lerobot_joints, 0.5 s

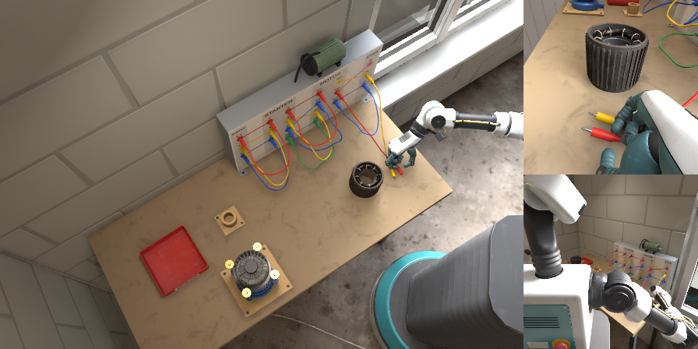R joints -7 51 95 93 -60 -22, 370 -345 2, -18 48 -86, 92 38 2, 11, tips 17 28 106, 18 65 107, 6 43 74, -10 40 66, -21 39 60. Torso joints 422. Base. Camera 642 347 1418, 13 -37 -92, -97 -23 -5
{"j1.pos": -7.2, "j2.pos": 51.0, "j3.pos": 94.8, "j4.pos": 93.1, "j5.pos": -60.0, "j6.pos": -21.9, "grip.pos": 11, "thumb_x.pos": 16.9, "thumb_y.pos": 28.2, "thumb_z.pos": 106.0, "index_x.pos": 17.6, "index_y.pos": 64.7, "index_z.pos": 107.1, "middle_x.pos": 6.5, "middle_y.pos": 43.3, "middle_z.pos": 74.3, "ring_x.pos": -10.2, "ring_y.pos": 40.1, "ring_z.pos": 66.2, "little_x.pos": -21.2, "little_y.pos": 38.6, "little_z.pos": 59.8, "t1.pos": 422.3, "forward.pos": 0.0, "left.pos": 0.0, "turn_left.pos": 0.0}

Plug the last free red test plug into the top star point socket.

{"j1.pos": -4.9, "j2.pos": 51.4, "j3.pos": 98.5, "j4.pos": 88.4, "j5.pos": -66.6, "j6.pos": -25.3, "grip.pos": 13, "thumb_x.pos": 16.9, "thumb_y.pos": 28.0, "thumb_z.pos": 106.0, "index_x.pos": 16.9, "index_y.pos": 67.0, "index_z.pos": 108.7, "middle_x.pos": 6.5, "middle_y.pos": 43.3, "middle_z.pos": 74.5, "ring_x.pos": -10.5, "ring_y.pos": 40.3, "ring_z.pos": 66.2, "little_x.pos": -20.9, "little_y.pos": 38.6, "little_z.pos": 59.7, "t1.pos": 422.2, "forward.pos": 0.1, "left.pos": -0.1, "turn_left.pos": 0.0}
